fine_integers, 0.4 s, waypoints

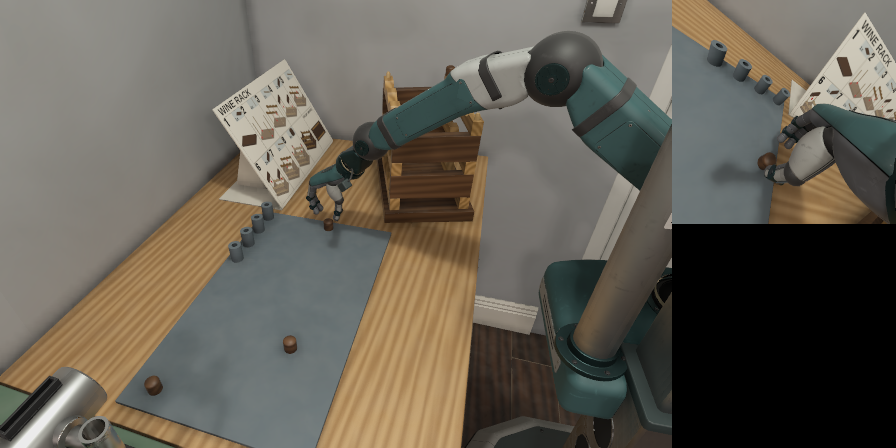R 308 647 818, 0 0 -100, 38 93 0, 40, tips 15 20 125, 21 74 126, 4 74 125. Base. Camera -490 408 1403, 77 21 -60, 24 -97 -3
30809,64737,81775,-6040,-30829,56,3957,1484,1962,12480,2115,7428,12562,409,7410,12516,0,0,0

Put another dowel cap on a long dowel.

30809,64737,78775,-5978,-30804,-3,3996,1494,1942,12481,2112,7479,12560,412,7414,12512,-14,0,3
